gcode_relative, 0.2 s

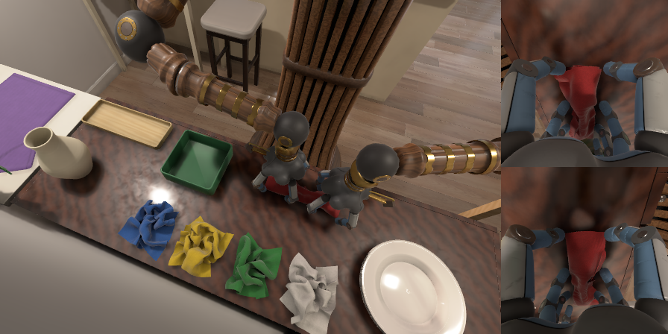R 476 -13 28, 0 4 -100, -68 73 3, 99, tips 0 -60 179, 59 0 179, 0 60 179, -59 0 179. L 488 158 28, -1 -4 -100, 74 68 -3, 96, tips 0 58 179, 58 0 179, 0 -58 179, -57 0 179. Base. Camera 817 0 745, -44 -15 -88, -36 93 2

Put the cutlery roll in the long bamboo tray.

T1 G91 G1 X0.4 Y-1.3 Z-6.7 A0.0 B0.0 C0.0 S99.8
T2 G91 G1 X0.3 Y-0.2 Z-5.9 A0.0 B0.0 C0.0 S96.4
